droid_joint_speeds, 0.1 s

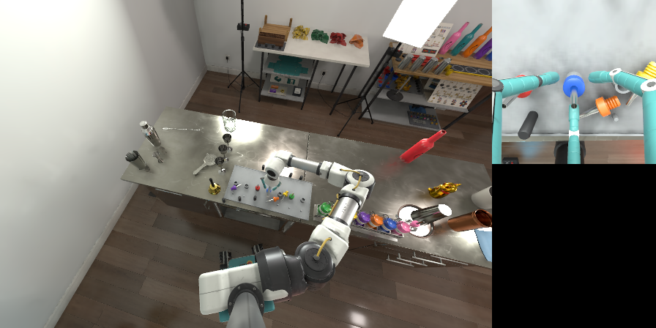R joints 74 55 -99 101 -103 71 13, 451 -235 42, -1 0 -100, -82 -57 0, 46, tips 0 -29 200, 25 15 199, -26 15 199. Torso joints 541. Base. Camera 41 -22 1149, 49 -8 -87, -17 -98 0

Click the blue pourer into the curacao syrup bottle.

[0.00, 0.00, 0.00, 0.00, 0.00, 0.00, 0.00, 0.74, 0.000, 0.000, 0.000, 0.000, 0.000, 0.000, 0.000, 0.000, 0.000, 0.000, 0.000, 0.000, 0.00]
